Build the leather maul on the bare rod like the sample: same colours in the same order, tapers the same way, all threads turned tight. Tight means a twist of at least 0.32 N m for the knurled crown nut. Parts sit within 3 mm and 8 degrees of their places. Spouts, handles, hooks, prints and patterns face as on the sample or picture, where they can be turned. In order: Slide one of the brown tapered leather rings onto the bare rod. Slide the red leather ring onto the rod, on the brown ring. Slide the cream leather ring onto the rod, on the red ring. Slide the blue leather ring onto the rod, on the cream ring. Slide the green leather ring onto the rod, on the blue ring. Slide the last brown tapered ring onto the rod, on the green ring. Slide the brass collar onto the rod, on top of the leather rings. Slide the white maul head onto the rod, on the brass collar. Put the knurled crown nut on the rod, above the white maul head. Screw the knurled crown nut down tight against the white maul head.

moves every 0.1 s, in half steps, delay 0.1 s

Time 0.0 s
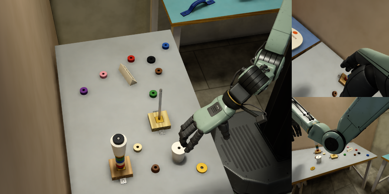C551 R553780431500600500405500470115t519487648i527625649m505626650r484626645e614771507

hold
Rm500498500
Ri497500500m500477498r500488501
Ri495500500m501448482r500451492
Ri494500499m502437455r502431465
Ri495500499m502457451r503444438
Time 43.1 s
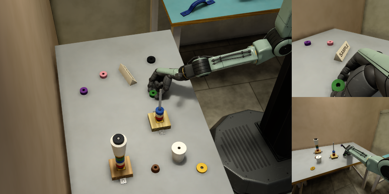C551 R514856548453582467443500582017t520530649i520580651m508552589r487548580e643794564

Rt499506498i501491497m500500497r500501497
R500504500t500510497i502487496m500499496r500500496
R500500500i502489497m500500496
R500488500t499512497i502488497m500500496r500500497
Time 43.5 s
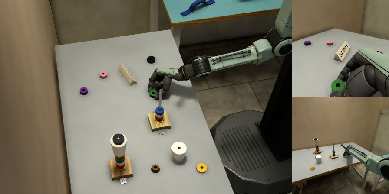C551 R514857548453582467443500582016t521530649i520578650m508552587r487549577e643794564

R501472498t499510498i501490498m500500496r500500497
R504446493502502501500t500507499i501493499m500500496r500500497
R508426486t501505499i501494499m500500496r500501497
R517414472500506500500t501506499r500501497
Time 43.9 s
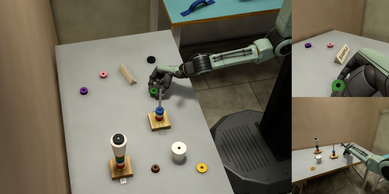C551 R514850548453582467443500582016t519530649i520579650m508552582r487549573e644794564

R523414457500510500500t501508498i501492498m500501498r500501498
R528418448500510500500t501509498i501491498m500501498r500501498
R527420443498512499500t501510498i501490498m500501498r500501498
R523420442498512499500t501511498i501489497m500501498r500501498
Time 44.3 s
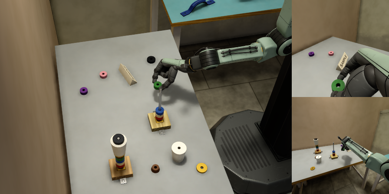C551 R519832539450582471448499586016t520530649i521578650m508553578r486550570e646794565

R518418441501512498500t501512498i502488497
R508416438501512498500t501512497m500500499r500501499
R500418435500512500500
R494420436500512500500
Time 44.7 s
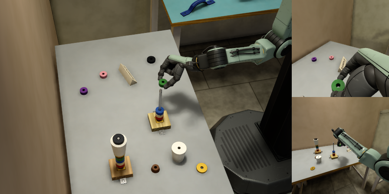C551 R523814527448582476457500590016t520531649i521578650m508554576r486551568e638794560

R490422436498512499500
R489444438499510498500
R489472445501508498500
R493502467500506500500
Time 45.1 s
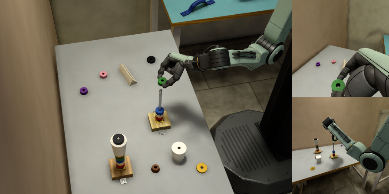C551 R521799513446582480465500594016t520531648i521578650m508554576r486552568e626791548

R497520489t501510498i501490497
R498516499t501509499i500491498
R500504500t501505499i500495499
R500500500t501506499m500500502r500499501
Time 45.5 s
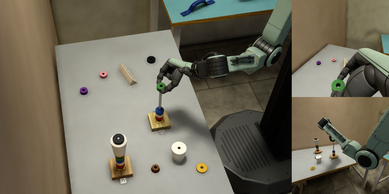C551 R520801509445582482468500595017t520530649i520578650m508554576r486552568e623790545

Rm500499503r500499502
R500502500r500499502
R500506500
R499512502
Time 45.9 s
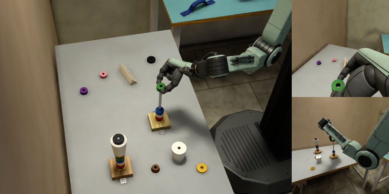C551 R520801509446582482468500595017t520530649i520579650m508553578r486551569e623790545

R500514500
R500516500
R500524500
R500536500
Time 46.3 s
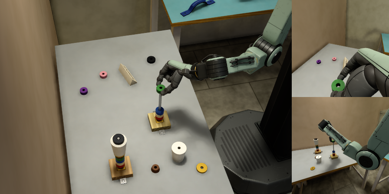C551 R520804509446582482468500595016t520530649i520579650m508553579r486550570e624790545

R500554500
R500570500
R500580500
R500582500i501493498r500500501
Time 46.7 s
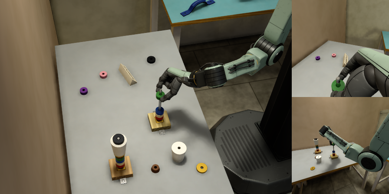C551 R520815509445582482468500595016t520530649i520579650m508553579r486550570e626791547

R502572501t501508498i501492498r500501500
R502558501t501507499i501493499m500500499
R500540500t500502500i500498500r500500499
R500522500t500499500i500501500m500500501r500499500
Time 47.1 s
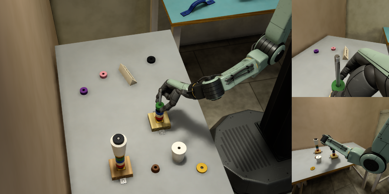C551 R520831509445582482468500595016t520531649i520579650m508553579r486551570e628791549

R500508500t500499500m500500501
Rt500499500i500501500
Rt500499500
Rt500497500i499503500
Rt500494500i499508499m500500502r500499503
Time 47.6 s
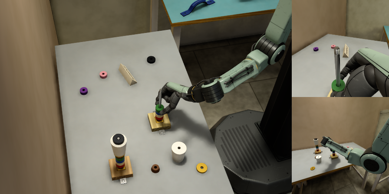C551 R520834509445582482468500595019t520529649i520581651m509553579r486550570e628791549

Rt499492500i499509499m500501504r500499506
Rt500495500m499500507r500499507
Rt500499500i500502500m499500507r500499506
R503496503m500499506
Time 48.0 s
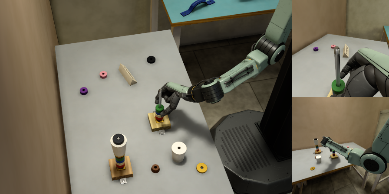C551 R520834509446582482468500595031t520522649i519590650m508553583r487549576e628791549

R515488506m500500503r500500502
R534474506500498500500
R554458500501494498500m500500501
R560454480501488498500
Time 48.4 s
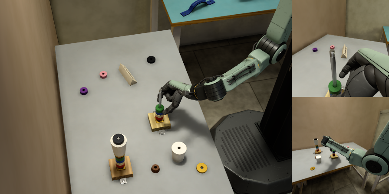C551 R523831510446582481467500595030t520522649i519590650m508552589r487549579e631792551

R551466442503478497500
R540480410504470495500
R531486395504466493500
R530488394504464493500
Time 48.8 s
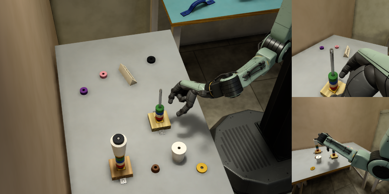C551 R535823498451583475453499588030t520522649i519590650m508552589r487549579e635793552

R527490395502464494500
R521494394502464494500
R509504394504464495500
R488520400504464495500
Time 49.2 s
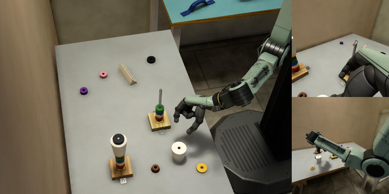C551 R541821475463586466432499573030t520522649i519590650m508552589r487549579e632791545

R459542419504468495500
R437558446503474497500
R423568473501482498500
R417570490501488498500
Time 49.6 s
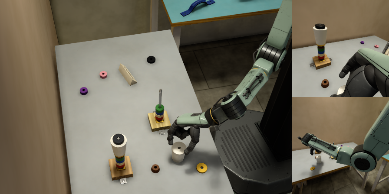C551 R534830457474589462417499556030t520522649i519590650m508552589r487549579e625788536

R423570498500492500500
R437566500500494500500
R464554502
R483534501
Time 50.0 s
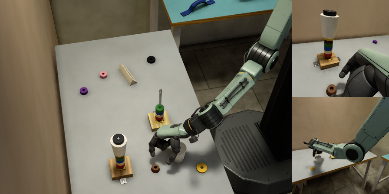C551 R518845456478590461413500549030t520522649i519590650m508552589r487549579e615783530

R495516503
hold
hold
hold
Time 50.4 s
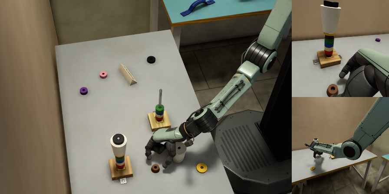C551 R516850456478589461413500549030t520522649i519590650m508552589r487549579e613782529

R497508495
R495518490
R493524488
R495526490t499502500i500498500
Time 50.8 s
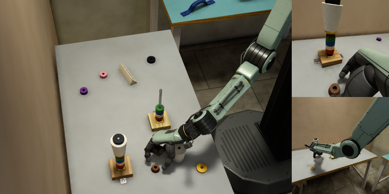C551 R515852454478589461413500549030t520522649i519590650m508552590r487549579e612781527

R496522493t499506500i500495500
R499520498t500509500i501492500
R500510500t500510500i501490500
R501506502500500500500t500511500i501489500
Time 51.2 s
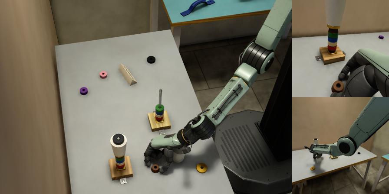C551 R514856453478589461413500549022t520527649i520586650m508552589r487549579e609778524

Rt499501500i500499500
Rt499506498i500495499m500500499r500500499
Rt500510497i501491497m500499496r500500496
Rt500512497i502489497
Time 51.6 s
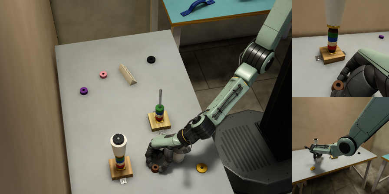C551 R514856453478589460413500549013t521533649i520578650m508552589r487549579e610779524

R499502502m500500496r500500496
R499490502i501491498m500500496r500500497
R499472502t499511497m500500496r500500497
R500444506500498500500t500508499i501494499m500500496r500501497
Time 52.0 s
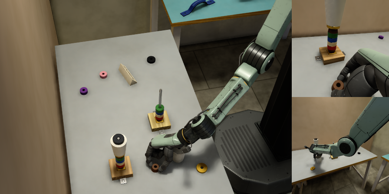C551 R514855453478589461413500549011t520534648i521577650m508552583r487549574e610779525

R502426515500496500500t500504499i500497499m500500496r500501497
R503422532500494500500i500496499m500501497
R502426542500490500500t501506499i501494499r500501498
R501426552500488500500t501507498i501493498m500501498
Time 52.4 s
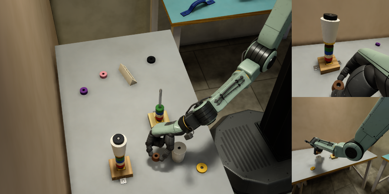C551 R515839458479589460411500546012t520534648i520578650m508552579r487550570e614783531

R501424559500486500500t501508498i501492498m500501498r500501498
R501422565500484500500t501509498i501491498
R502420570500484500500t501510498i502490498m500501499r500501499
R502424571500484500500
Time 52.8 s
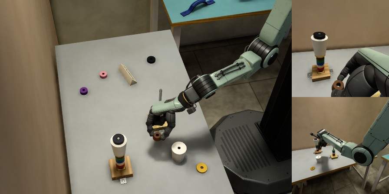C551 R516823471484589458407500536012t520534648i521578650m508554577r487551568e619788541

R501426573500484500500t501511498i502489497
R502430578500482500500i501489497
R503432580500480500500
R504438585500480500500
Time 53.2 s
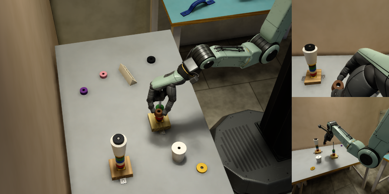C551 R517807487489589456403500524012t520534649i521577650m508554576r486552568e622790549

R501442586501480498500
R501460582501482498500
R502486571500484500500
R502510551500488500500
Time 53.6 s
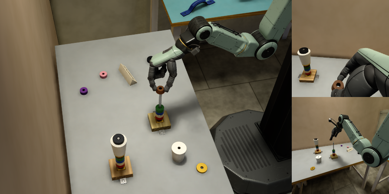C551 R518796505495589455400500510012t520534649i521577650m508554576r486552568e621791556

R501526523
R500526506
Rt501509498i501491498
Rt501506499i501494499
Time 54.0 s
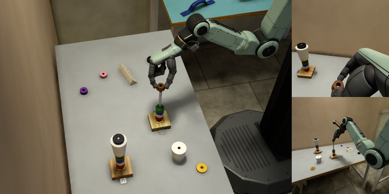C551 R519801510497589455400500506012t520534649i521577650m508554576r486552568e624792559

Rt500505499i500495499m500499501r500500501
Rm500499502r500499502
R500504500i501495499m500499503
R501510498r500499502
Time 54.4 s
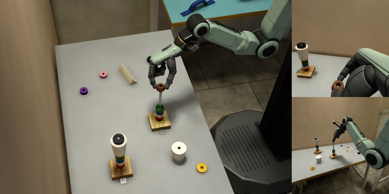C551 R519801510497589455400500506012t521534649i520578650m508553577r487551569e624792559

R501514498
R500516500
R500526500
R500542500
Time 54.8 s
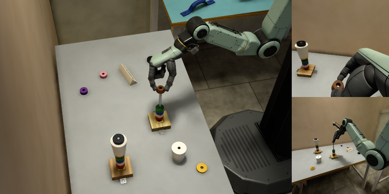C551 R519804510497589455400500506012t520534649i521578650m508553579r487550571e625792559

R500560500
R500578500
R500582500i500494498
R500576500500500500500t501507498i501493498r500500499
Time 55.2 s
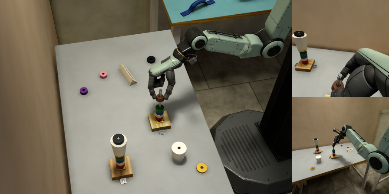C551 R519818509497589455400500506012t520534649i521578650m508553579r487550571e630793560

R500560500t501508498i501492498m500501499r500501498
R500536500t501509498i501491498m500501498
R500518500t501508498i501492498m500501497r500501498
Rt500505499i500495499m500500499r500500499
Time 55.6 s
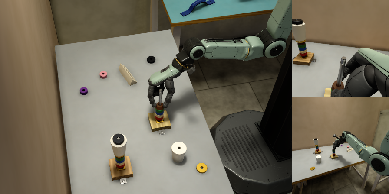C551 R519830509498589455400500506012t521534649i521577650m508554578r487551569e632793561

Rm500499501r500500501
Rt500507498i501494498
R500504500t500508498i501492498m499500500r499500500
Rt500507498i501496499m500501499r500500499
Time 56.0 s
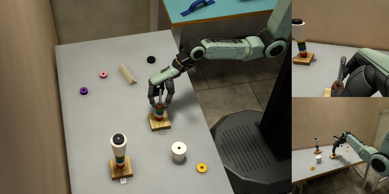C551 R519830509497589455400500506012t521534649i521577650m508553578r486551569e633793561

Rt499496502i499508502m500500501r500499500
Rt498476503i498529503m500500502r500499503
Rt499465501i499533501m500499509r500498507
Rt500465498i500532497m500500507r501497508
Rt501478497i501521496m500500507r500499508
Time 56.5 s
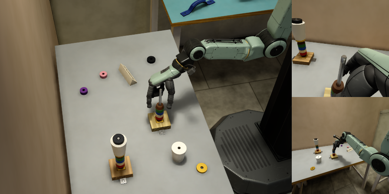C551 R519830509497589455400500506047t519512652i519604653m508553581r486550572e633793561

Rt500487497m500500505
hold
hold
R500490513t500505501i500496501
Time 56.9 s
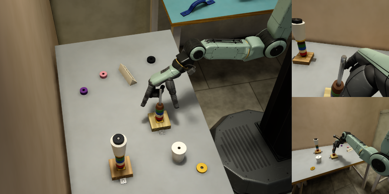C551 R519830509497589455400500506081t520488648i520624649m508553589r486549580e633793561

R503480526t500509501i500493501
R513470546t500511501i500491501
R528468559500504500500t500510500i500491500
R555492548500508500500t499510500i499490500
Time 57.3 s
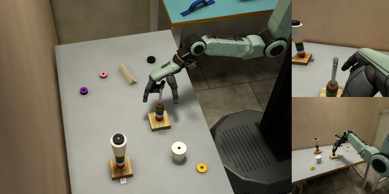C551 R520826515497589455400500506069t520497649i520616650m508553589r486549580e635793562

R583526523500512500500t499510500i499490500
R592544492498520499500t500509497i500490497
R585544467498524499500t500510490i500490491
R564538452498524499500t501510485i501491486
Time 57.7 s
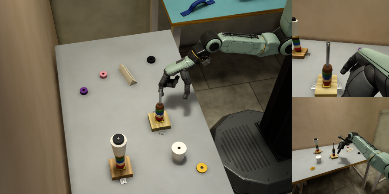C551 R535829520492589455401500516049t519510648i519602649m508553589r486549580e653794566

R546530445498522499500t502507487i501496492
R535526439498522499500t502505490i502496492
R532524436498524499500t501502495i501498495
R528522433498524499500i501498495
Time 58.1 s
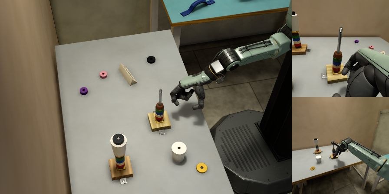C551 R546836509484588456406500533032t522521632i521593636m508553589r486549580e658793573

R526522428498524499500
R525522422498526499500t501500500
R526524414498526499500t500501500
R526524407498528499500t499500500
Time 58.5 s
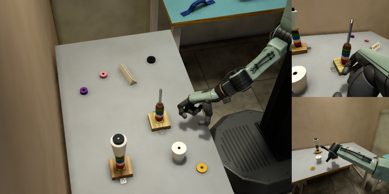C551 R552841493475588459414500551030t522522630i522590631m508553589r486549580e650794570

R527524402498530499500
R527524402498532499500t500499500
R527526404498530499500
R523526417498526499500
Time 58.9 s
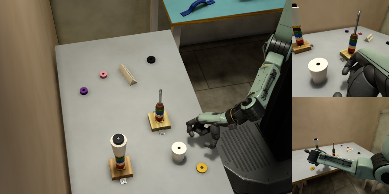C551 R557847472465587465428499569030t521522630i522590631m508553589r486549580e639793551

R519526430498522499500
R514528446501516498500
R510530467501510498500
R504526487
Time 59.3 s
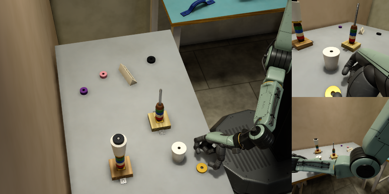C551 R561853456459586471441499581031t522522630i522590631m508553589r486549580e633787530

R501512496
hold
hold
hold
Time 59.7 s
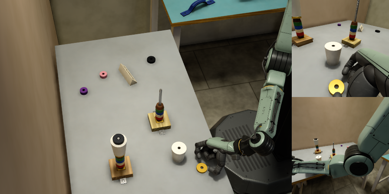C551 R561856454459587471443500582031t522522630i522590631m508553589r486549580e632785526

R493510496
R486518490
R488522490
R493520496t500502499i500498499
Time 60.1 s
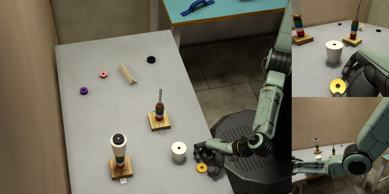C551 R560858453459587472442500582031t522522630i522590631m508553589r486549580e631784524

R498514499t501505499i501495499
R498508499t501508499i501492500
Rt500510500i501490500
R500504500t500503500i500495500
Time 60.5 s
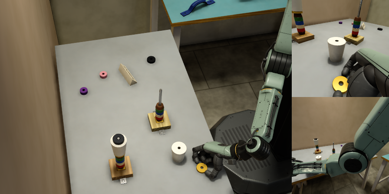C551 R559861453459587471443500582023t522527629i523585630m508553589r486549580e630783522

Rt500499499i500499499r500500499
Rt500501498i501497498m500500497r500500497
R500504500t500504498i501495498m500499496r500500496
Rm500500496r500500496
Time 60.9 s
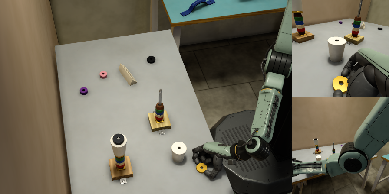C551 R559862453459587471443500582022t523527628i523583630m508553589r486549579e630783521

Rt500505499i501494498m500500496r500500497
Rm500500496r500500497
R499500502m500500496r500501497
R499488502
